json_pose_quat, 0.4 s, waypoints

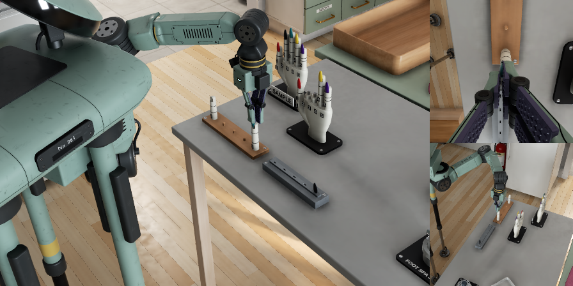R 617 -118 124, -2 1 -100, 94 -33 -2, 2. Base. Camera -509 -884 1034, 63 51 -59, 58 -81 -7
{"arm": {"position": [0.617, -0.118, 0.124], "rotation": [0.008, -0.816, -0.577, 0.006], "gripper": 0.002}, "base": [0.000, 0.000, 0.000]}

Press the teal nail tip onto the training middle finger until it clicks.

{"arm": {"position": [0.617, -0.118, 0.113], "gripper": 0.000}}
